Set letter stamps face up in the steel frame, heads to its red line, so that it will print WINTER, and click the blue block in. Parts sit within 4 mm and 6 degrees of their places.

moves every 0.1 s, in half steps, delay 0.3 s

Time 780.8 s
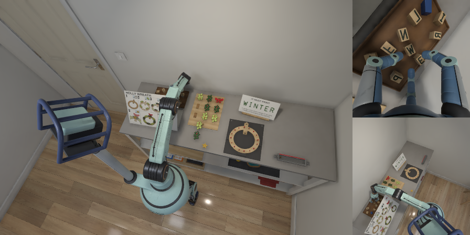C560 R437839491455588518505482598046t500472647i529517647m473515647e446747402

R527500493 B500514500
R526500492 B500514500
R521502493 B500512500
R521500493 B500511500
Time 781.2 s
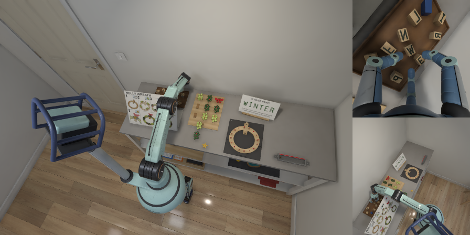C560 R437839491455588518505482598046t500472647i529517647m473515647e443747403

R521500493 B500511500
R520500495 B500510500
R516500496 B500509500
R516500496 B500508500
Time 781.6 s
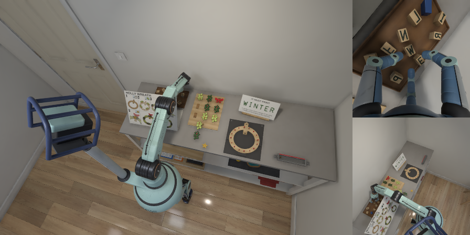C560 R437839491455588518505482598046t500472647i529517647m473515647e441747404

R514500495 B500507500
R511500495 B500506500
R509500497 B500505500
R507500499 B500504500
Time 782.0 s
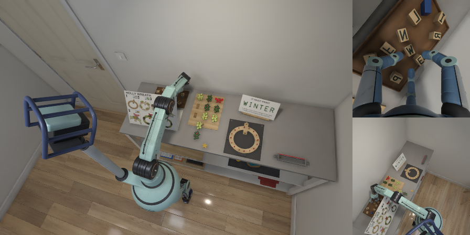C560 R437839491455588518505482598046t500472647i529517647m473515647e439747405

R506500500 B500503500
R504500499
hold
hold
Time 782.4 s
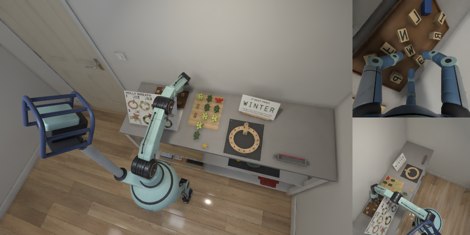C560 R437839491455588518505482598046t500472647i529517647m473515647e438747405

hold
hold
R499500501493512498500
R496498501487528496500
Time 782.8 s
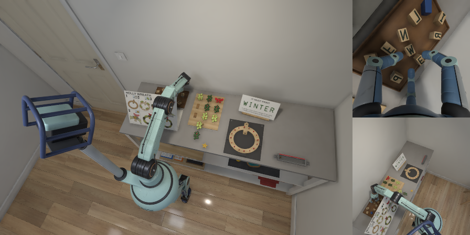C560 R437839491455588518505482598046t500472647i529517647m473515647e438747405

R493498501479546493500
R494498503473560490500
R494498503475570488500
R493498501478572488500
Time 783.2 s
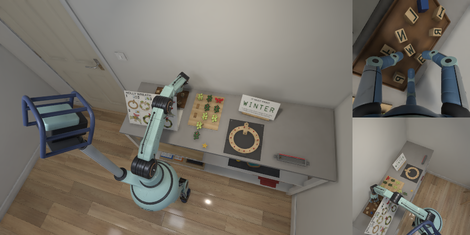C560 R437839491460590518518489598046t500472647i529517647m473515647e436746405

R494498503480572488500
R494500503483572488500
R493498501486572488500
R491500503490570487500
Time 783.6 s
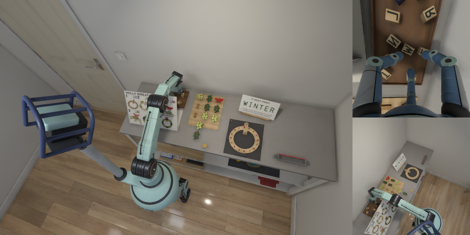C560 R436839492477596517565502576046t500472647i529517647m473515647e430740405

R490502504495568489500
R489502505497566489500
R490502507499558490500
R490504507500546492500
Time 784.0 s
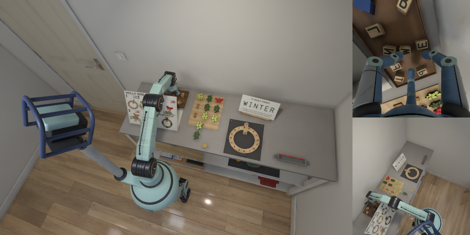C560 R435839492495599515594500533046t500472647i529517647m473515647e424738405

R491506505502532493500
R493506504501520496500
hold
hold
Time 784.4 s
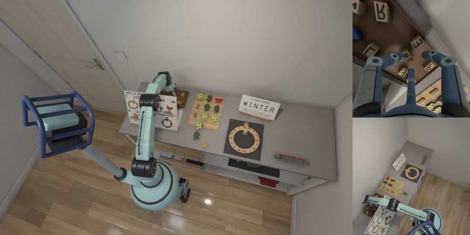C560 R433840493508599514600493494046t500472647i529517647m473515647e419738406

hold
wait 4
Ri517509501m504498500
hold
Ri516509500
